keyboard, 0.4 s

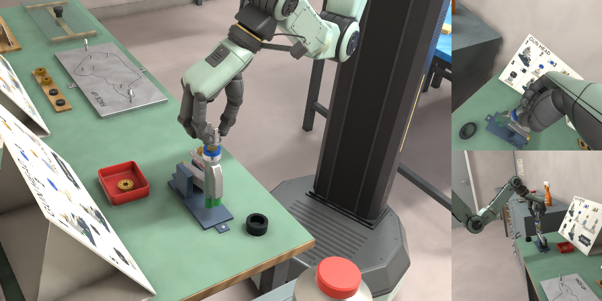R 3 539 784, 0 100 0, -85 0 -52, 19, tips 20 36 148, 31 73 150, 9 75 150, -14 52 67. Base. Camera 747, 3 60 80, 100 -5 0

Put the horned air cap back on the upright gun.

> f10 x15
